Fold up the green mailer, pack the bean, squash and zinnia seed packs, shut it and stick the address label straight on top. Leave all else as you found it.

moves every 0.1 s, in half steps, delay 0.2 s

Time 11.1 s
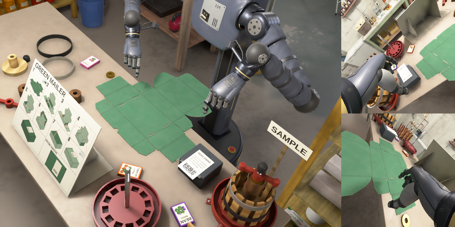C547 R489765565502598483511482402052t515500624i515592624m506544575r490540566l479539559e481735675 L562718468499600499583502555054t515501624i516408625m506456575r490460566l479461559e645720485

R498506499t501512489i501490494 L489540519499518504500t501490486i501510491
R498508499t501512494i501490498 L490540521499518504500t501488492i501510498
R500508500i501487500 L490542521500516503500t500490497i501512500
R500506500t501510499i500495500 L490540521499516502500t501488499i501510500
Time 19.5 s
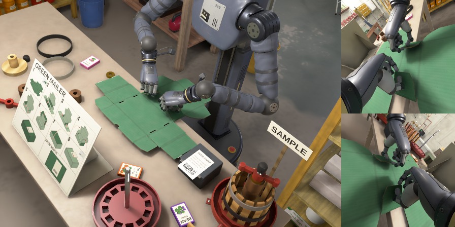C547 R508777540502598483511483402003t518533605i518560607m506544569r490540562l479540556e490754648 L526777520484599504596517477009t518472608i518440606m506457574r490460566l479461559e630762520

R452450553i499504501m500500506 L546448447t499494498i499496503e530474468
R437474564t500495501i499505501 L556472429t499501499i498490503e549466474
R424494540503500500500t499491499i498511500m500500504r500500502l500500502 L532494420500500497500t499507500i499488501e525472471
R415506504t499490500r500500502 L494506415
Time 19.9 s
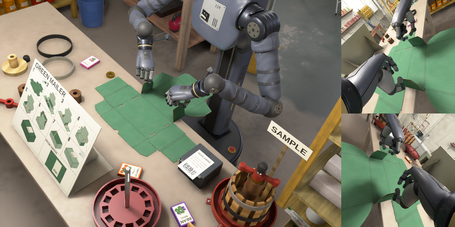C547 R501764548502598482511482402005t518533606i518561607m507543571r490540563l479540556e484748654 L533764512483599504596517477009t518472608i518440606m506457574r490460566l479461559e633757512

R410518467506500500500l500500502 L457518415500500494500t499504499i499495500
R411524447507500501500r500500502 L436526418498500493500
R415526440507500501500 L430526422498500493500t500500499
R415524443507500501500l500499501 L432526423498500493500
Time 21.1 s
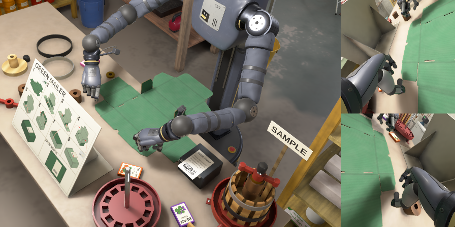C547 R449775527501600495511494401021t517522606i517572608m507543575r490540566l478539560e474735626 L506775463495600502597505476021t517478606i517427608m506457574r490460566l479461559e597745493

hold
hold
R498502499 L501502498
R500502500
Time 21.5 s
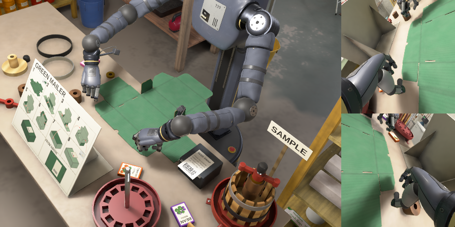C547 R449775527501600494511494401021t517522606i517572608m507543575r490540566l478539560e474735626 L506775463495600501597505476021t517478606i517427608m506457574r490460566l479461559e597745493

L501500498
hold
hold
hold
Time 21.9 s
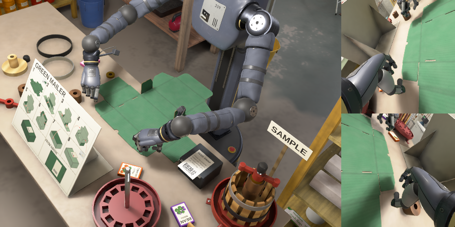C547 R449775527501600494511494401021t517522606i517572608m507543575r490540566l478539560e474735626 L506775463495600501597505476021t517478606i517427608m506457574r490460566l479461559e597745493

R501520496 L502520501500498500500
R502540489503498500500 L503540500498496499500
R502546486503496500500 L503546500500496497500
R502538489 L503540500
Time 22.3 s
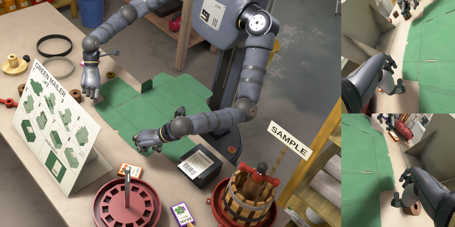C547 R449776527501600494511494401021t517522606i517572608m507543575r490540566l478539560e474735626 L506777463495600501597505477021t517478606i517427608m506457574r490460566l479461559e597745493

R501532496 L502530501500498500500
R501522498 L499520504
R505510494 L494510510
R510504488 L488506514
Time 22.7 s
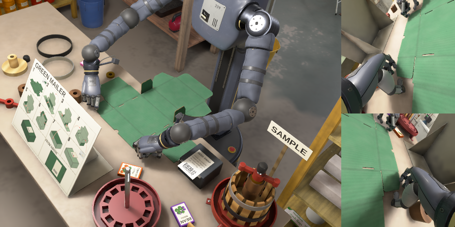C547 R449785525501600496513495401021t517522606i517572608m507543575r490540566l478539560e477737622 L506785463496600501598504479021t517478606i517427608m506457574r490460566l479461559e598747495

R513504485 L488506514
R512502486i500501501 L488506514
Li500499501
R509504489i500501501 Lt503498499
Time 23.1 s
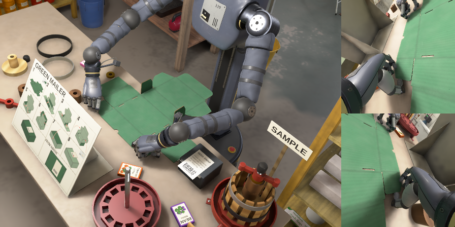C547 R451786523500600495513495401022t515521607i517571607m507543575r490540566l478539560e477738621 L505786464495600501598505479022t516480607i517429607m506457574r490460566l479461559e597748496

Rt504503499 Lt504497499i500499501
R508504491 Lt504496498
R508504491501500498500 L492506509
R509498489513500500500t505504498i499501501 L489502509499500489500t505495498
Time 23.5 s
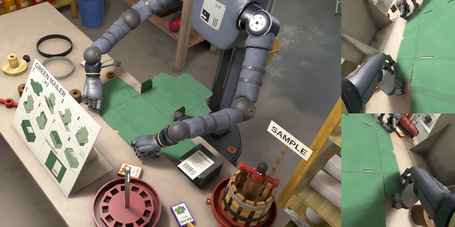C547 R451786523500600495513495401023t514519607i517572607m507543575r490540566l478539560e477738620 L504786465496600500598504479024t514481607i517428607m506457574r490460566l479461559e597748496

R512492486524500502500t506503498i499504501 L487494512497500476500t505497498i499496501
R512488484530500502500i499505502 L484488513495500469500t506496497
R513484482531500503500t505504498i499502502 L483486514495500469500t504496498i499498502
R516476482t503506497i500498500m500500499r500500499l501500499 L484478518497500482500t503493497i500503500m500500499r500500499
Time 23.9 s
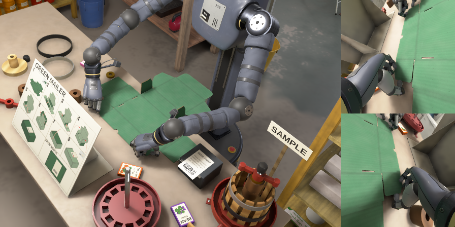C547 R451785523499600507513507401024t514518608i517571606m507543575r490540566l478539560e477735616 L504785465507600498597493479024t514482608i517429606m506457574r490460566l479461559e594746495

R520468483500500500500t503511496i501493498m500500497r500500497l501500497 L485470521501500498500t503489496i501507498m500500497r500500497l500500498
R524462481484502497500t504517494i502487495 L482462524504500514500t504483494i502513495
R525460480475502495500t505520493i502487495m500500497r500500497l501500497 L479460527506500524500t505480493i502512495m500500497r500500497l501500497
R529468475473500495500t506517495i501493498m500500497r500500497l501500497 L475468532506498526500t505482494i501507498m500500497r500500497e516524519
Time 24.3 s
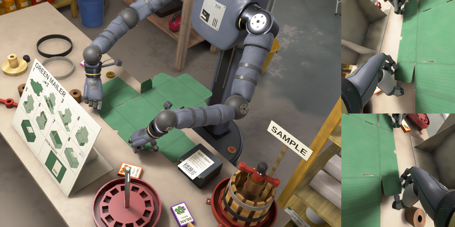C547 R453779521498599515513516402022t512518608i517567606m507543573r491540564l479539558e476730610 L503779466515599497596484479022t512482608i517433606m506456572r490460564l479461558e588742493

R532480469473500495500t505509499i500501502m500500497 L473480535506498526500t505489498i500499501m500500497r500500497l501499498
R534494466474500496500t503505501i499501503m500500497r499500497l500500498 L469494536508500525500t503494501i499500503m500500497r500500497l500500498
R534500466477502496500t502503502i500499501m500500497l500501498 L469500536506500524500t502497502i500502501m500500497l500500498
R534510466481502497500t501504502i501495499r499501498l500501499 L467512538504500517500t501496502i501505500m500500497r500499498l500499498
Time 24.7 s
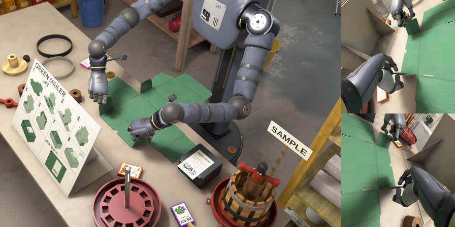C547 R459771516501600495513495401003t517533602i519560604m507543569r491540561l480539555e476733615 L498771473496600501598504479003t517466601i519440604m506456569r490460561l479460555e591746495

R533520465489500498500t501505500i501493498m500501498l500501499 L467522535504500511500t500495501i501507498m500499498
R530530468493500499500t499493505i499505503m500500506r500500505l500499504 L471532531502500507500t499507505i499495503m500500506r500500504l500501504
R523536473t499490506m500499505r500500505l500499504 L476540525t499509506m500500506l500501504
R516538482t499490505m500500503r500500504 L486542517t499512506i498492504m500500503
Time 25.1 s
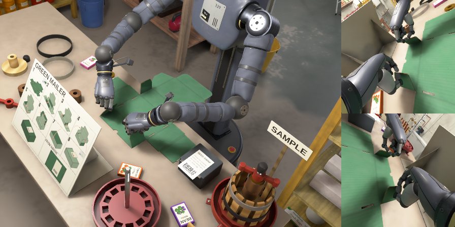C547 R466773508502599484513484402000t519540602i519555604m507544566r490540559l479540553e480738615 L491773481484599504596516479000t518461602i519443605m506456566r490459559l479459553e591750500

R510538488t500497501i499504502m500500502r500500502l500500502 L490538512t500504502i499495503m500500502r500500502l500500502
R505534494t500501499m499501503r500500502 L493534508i500499501m500500503r500500502
R503528497r500500502l500500502 L496530505t500500499i500501499r500500503l500500502
R501516498i500501501m500500502 L499518502t500499499i500502498
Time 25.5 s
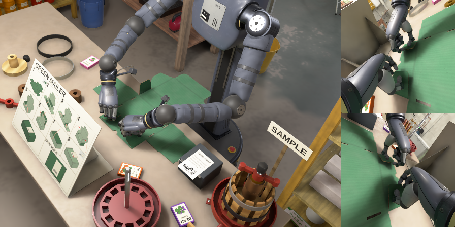C547 R470782504502599483513483402008t518530607i518563608m507543572r490540564l478539558e484741612 L487781485483599504596517479010t517470607i517435609m507457571r491460564l479461558e590753504

R500506500i500499500 Lt500499500i500502499
Rl501500500 Lt500499500
Ri500498499
Lt500499501
Lt500499501i500501500
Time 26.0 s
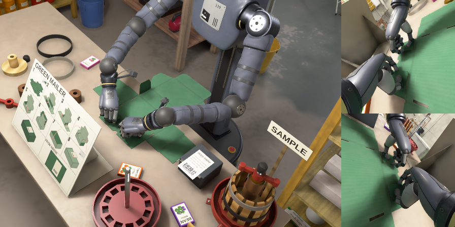C547 R470784504502599483513483402007t517532606i518563608m506543574r490540566l479539559e485742611 L487784485483599504596517479007t517469605i518437608m507456574r491460566l478461559e590753505

hold
Lt500499502
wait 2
Rt500500501
R498502499 L499506502
R498484499 L500490500t500500502
R497464500t501499501 L500468497
R495448503 L502448494t501501501
R491440511 L509438492
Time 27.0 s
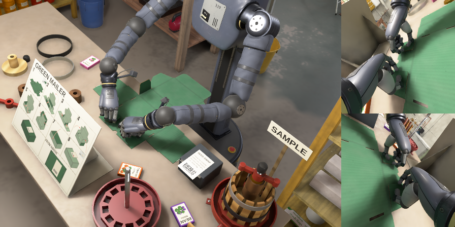C547 R470783504502599483513483402006t517532607i518563608m506543574r490540566l479539559e484742612 L488783485484599504596517479006t517468607i518437608m507456574r491460566l478461559e590753505

R483434520t500500499 L518432482t500501499
R474430530 L527430468
R462438541e466474531 L536438457
R457452547 L542450454t500500499
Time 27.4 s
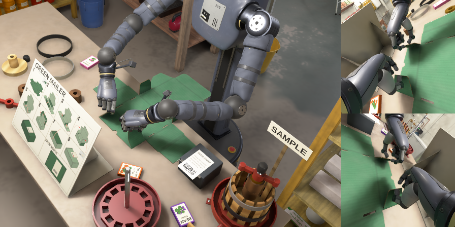C547 R468771506502599483512483402007t518531607i518563608m506543574r490540566l479539559e480738614 L489770483483599504596517479007t518469608i518437608m507456574r491460566l478461559e590750501

R470472532 L530472468
R490490512
R499500502 L501500498
hold
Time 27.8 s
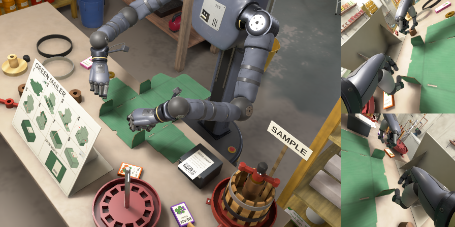C547 R460760515502598483513483402007t518531606i518563608m506543574r490540566l479539559e475734620 L497760474483599504596517479007t517469606i518437608m507456574r491460566l478461559e594746495

hold
hold
R502500501
L500498503
R502498501
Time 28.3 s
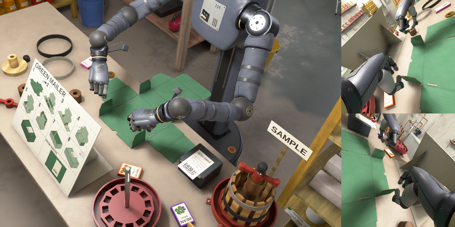C547 R460760515502599483513483402007t518531606i518563608m506543574r490540566l479539559e475734620 L497760474484599504596517479007t518469606i518437608m507456574r491460566l478461559e594746495

hold
R500500500
hold
R501502498503494503500t499495501i499504500 L500502500498506499500t500505501i500496500
R501506498505484510500 L500508500495518493500
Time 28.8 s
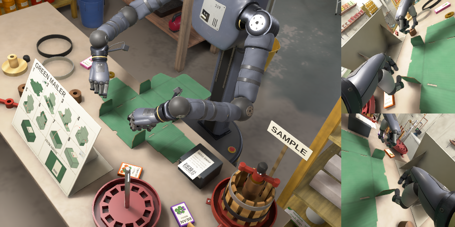C547 R460760515502599483512483402007t518531606i518563608m506543574r490540566l479539559e475734621 L497760474483599504596517479007t518469606i518437608m507456574r491460566l478461559e594746495

R500512497508478515500t499496500 L498512499493526489500t500504500
R501514496510476516500 L497514500493530486500
R503514497511476515500i500501500 L497512503493530486500
R501512498510476516500 L497512503492530488500
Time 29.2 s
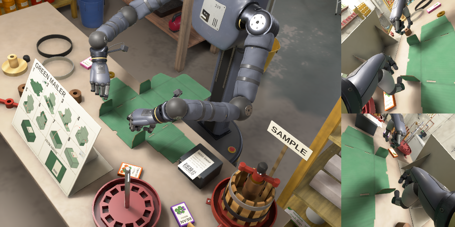C547 R460761515498599487523488403013t517527607i517566608m506543574r490540566l479539559e474732618 L497761474488599503594512468013t518473607i518434608m507456574r491460566l478461559e591744493

R501512498510474516500 L499512502492530488500
R503512497510474516500 L499512502492530488500
R503514497511476515500 L499512502492530488500
R501514498511476515500 L499514502493530486500
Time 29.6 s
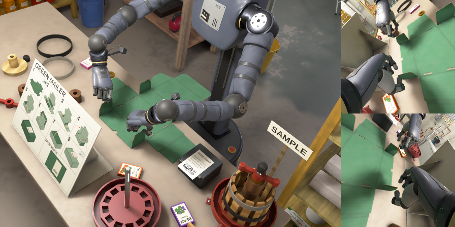C547 R460764514487599493542499409014t517527606i517567608m506543574r490540566l479539559e474729613 L497764475499600498585500447013t518473606i518434608m507456574r491460566l478461559e585738491

R501518498510478513500i500499500 L499518502493526489500t500499500i500501500
R500532500503488508500t501503499i501496499m500500499r500500499l500500499 L499530502495516493500t500496499i500504498m500500499r500500499
R500542500502496504500t500501500i500499500m500501500r500500501l500500501 L499542502498508496500t500499499i500501499m500500501
R500546500t500504499i500497499m500500499r500500499l500500499 L502550501t500496499i500504499m500500499r500500498l501500499
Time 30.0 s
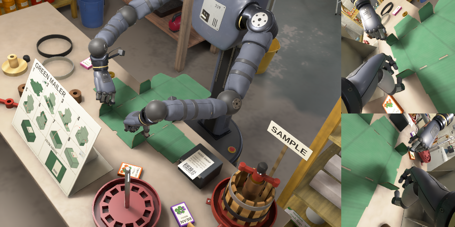C547 R460768514478597497557511418014t517527606i517567608m506543574r490540566l479539559e474726609 L497768474507599492571490430013t518473606i518434608m507456574r491460566l478461559e578734490

R500538500500500500500t500501501i500499501m500500501r500500501l500500501 L500542500t500501500i500500501m500500501r499500500l501500500
R502522501t500501500i500498500m500500501r500500499l501500500 L500522500t500497499i500504499m500500499r500500499l500500499
Rt501505499i501494498m500501501r500501498l500501498 Lt500500501i500499501m500500501r500500501l500500501
R499518504t500501500i500501500m500501503r500500501l501500500
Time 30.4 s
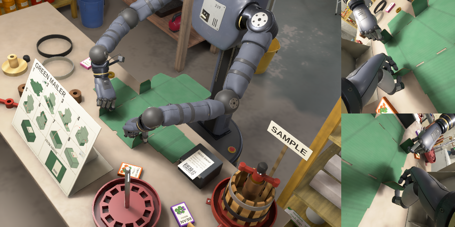C547 R460775514476597497558512419009t517530606i518564607m507543570r490540566l479539559e476728608 L497777475509599492568488428008t518470605i518437607m507456573r490460565l479461559e577735492

Rt500503501i500496501m500500502r500500501l500500501 L500500500t500497501i500504501
Rt500502501i500497501 Lt500496500
R502496501t500503500 Lt500495500i501505500
Rt500503500i501495500 Li501505500
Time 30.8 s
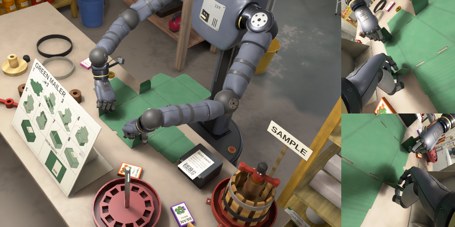C547 R459778514476597498558512419006t517532606i518562608m507544572r490540566l479539559e477729608 L497778474509599491568488428007t518469606i518437608m507457574r490460566l479461559e577735492

Rt500498500i501495500 Lt500502500i501505500
Ri501495500 Lt500503500i500505500
Ri500495500 Lt500501499i500501499
Rt500503499i500499499r500500499l500500499 Lt500497499i500502498m500500499r500500499l500500499
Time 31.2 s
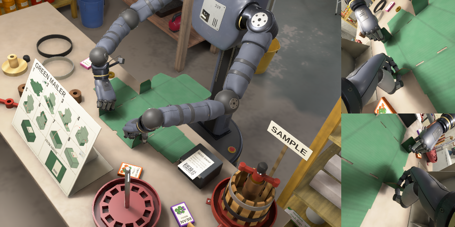C547 R460777514476597498558512419001t517534607i519556608m507543574r490540566l479539560e477729608 L497778475509599491568488428001t518466607i519444608m507456574r490460566l479461560e577735492

Rt501508497i501496497m500500498r500500497l500500498 Lt501493497i501505496m500500497r500500497l500500497
Rt500505500i500499500m499500501r500499500l501500500 Lt500496500i500503500m499500500r499500500l500501500
Rt500500499r500500501l500500501 Lt500499500i500500501r500500501l500500501
Rt500503498i500497498m500500499r500501500l500500499 Lt500496498i500503499m500500499r500499499l501500500
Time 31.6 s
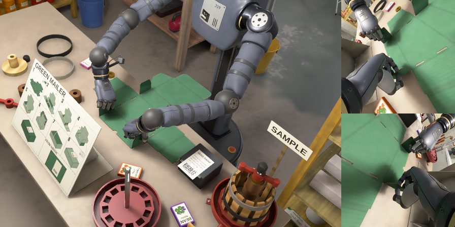C547 R460777514476597498558512419000t518535606i519552607m507543573r490540565l478539559e477729608 L497778475509599491568488428000t518465606i519448606m507456573r490460565l479460558e577735492

Rt501507496i501493496m500500497r500500497l500500497 Lt501492496i501506496m500500497r500500497l501500497
Rt501509496i501492495r500500497 Lt501492496r500500497l501500497
Rt501509496i502491495m500500497r500500497l501501497 Lt501491496i502508496m500500497r500500497l501500497
Rt501510495m500500497r500500497 Lm500500497r500500497l500500498
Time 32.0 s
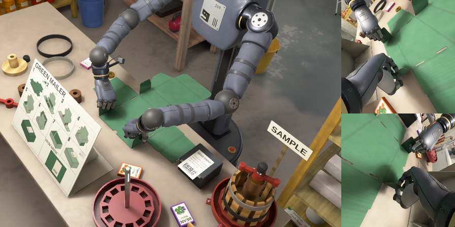C547 R460777514476597498558512419000t517535606i519552607m506543573r490540564l478539558e477729608 L497777475508599491568488428000t518464606i519448607m506456572r490460564l479461558e577735492

Rt501510495m500500497l501501498 Lm500500497l500500498
Rm500500497r500500497l500501498 Lm500500497r500500497l500500498
Lm500500497l500499498
R501500498m500500497r500501497l500500498 L501500498
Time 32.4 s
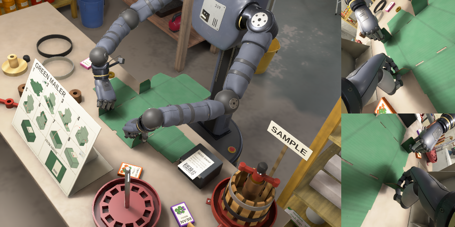C547 R460777514476597498558512419000t517535606i519551607m506544570r490540561l479540555e477729608 L497777475508599492568488428000t518464606i519449607m506456569r490460560l479461555e577735492

R502500489500496500500 L509500492500496500500m500500497r500499498l500499498
R505500478500492500500m500500497l500501498 L517500486500492500500
R505500475500490500500m500500497r499501499 L516500487500490500500
R500500479500490500500 L514500493500488500500m500500497r499499499l500499499
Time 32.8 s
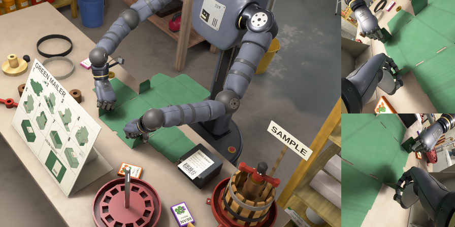C547 R460777512476597497560512421000t517535606i519551607m506545567r490541558l479541552e477729607 L498777474509599492569488429000t518464606i519449607m506455566r490460557l479460552e578736492

R493500486500488500500 L510500503500488500500
R489500491499488502500m500500497r500501499 L508500509498488499500
R488500495499488502500 L502500513498488499500t501490495r500498500
R487500500500488500500 L500500516500488500500
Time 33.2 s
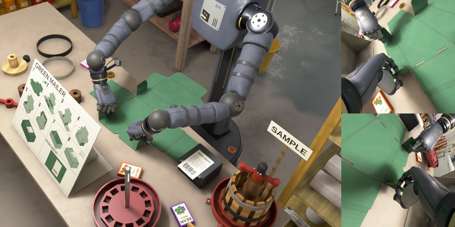C547 R460777508477597495566512426000t517535606i519550607m506545565r490542557l478542551e479726600 L501777473509599492575488435000t518465606i519449607m506454564r490459556l478459551e582737491

R486500504500490500500 L497500521500490500500
R485500508500492500500 L495500522500490500500
R484500513500494500500 L490500523500492500500
R483500514500496500500 L490500523500494500500
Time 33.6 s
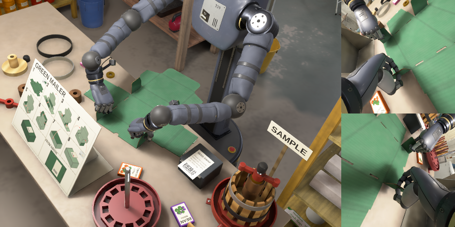C547 R457777508477597493572512432000t517535606i519550607m506546563r490542556l478542551e480723597 L501777477510599493580487441000t518465606i519449607m506454564r490457556l478458551e585740492

R484500515500496500500 L489500522500496500500
R487500515 L490500518
R492500509 L494500510
L499500504
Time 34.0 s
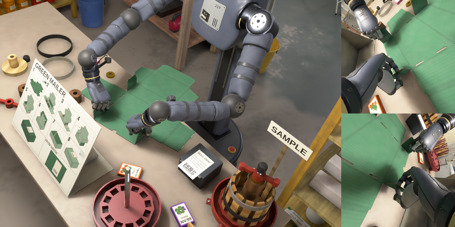C547 R453777511477597492575512435000t517535606i519551607m506546563r490542556l478542551e479723598 L499777481510599493582488445000t518465606i519449607m506454564r490457556l478458551e585742494

hold
hold
Rt502508496i501494497 Lt501493496i501505497
Rt501503499i501498499 Lt500497499i500502499
Rt500499500i500501500 Lt500501500i500499500m500500501
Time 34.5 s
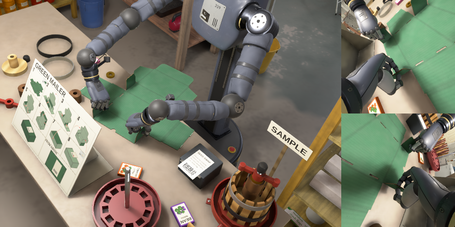C547 R453777512478597492575512435000t517535606i519551607m506546563r490542556l478542551e478723599 L499777482510599493582488445000t518465606i519449607m506454564r490457556l478458551e584742494

Rt500498500i500502500 Lt500502500i500498500m500500501
Rt500496501i499504500 Lt500503500i500496500m500499500
Rt500495500i499505500 Lt500504500i499495500m500500499
Rt500494500i498510500m500499505r500500503l501498502 Lt500505500i499491501m500500502r500501502l500501504
Rt501499499m500499504r500499504l501497503 Lt500501500m500502507r500502506l500501503
Rt501503499m500499507r500500505l500498505 Lt500499500m500501505r500501505l501502506
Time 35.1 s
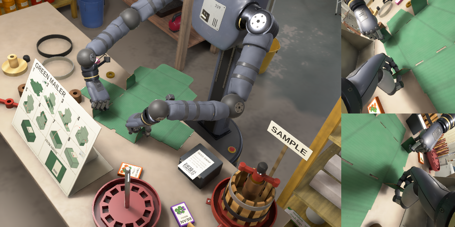C547 R453777512477597492575512435004t517531607i519554607m506545563r490542556l478542551e478723599 L499778482510599493582488445004t518468607i519445607m506454564r490457556l478458551e584742494

Rm500500506r500500504 Lm500500505l500500503
R499492502t500497500i499506500m500500506r500500504l500500503 L502494501t500503500i499495500m500501505r500500502l500500503
R498460509t499491501i499510500m500500502r500500502 L506460502500498500500t499508500i498490500r500500502l500500502
R494430519500502497500m500500502r500500502l501500502 L519428503502496501500t499508500
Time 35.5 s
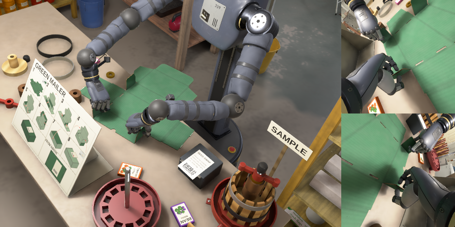C547 R453777512477597492575512435007t517531606i518563607m506544570r490542561l478539556e478723599 L499777482510599493582488445008t518469607i518438608m506455569r490458562l478460556e584742494

R484444552501506490500e466494555 L552442510502490504500t499506500r500500502
R477478583502510483500t500498499i500501500m500500502l500500502 L585476515503484505500l501500501
R473504598501514480500t500499499r500499501 L602500513505480507500t500501500
R471514599501514480500l500500501 L603510506505478510500r500501501e619530518
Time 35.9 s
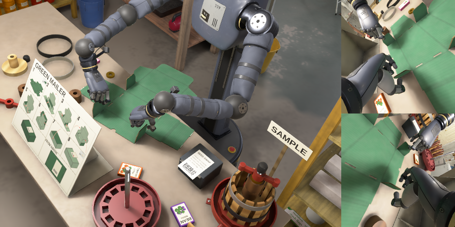C547 R451767517480598492574510433021t517522607i517572607m506544573r490542564l479539558e474721605 L504767483509599494585489448020t517478607i517429608m506457574r490459564l478460558e589742492

R468522596501514480500r500499501 L602520498505478510500l500501501
R462526591503516481500r500499501 L600528494505476510500r500501501
R455530586503516484500 L598534487507476511500
R453530576500514487500 L590534485507478511500
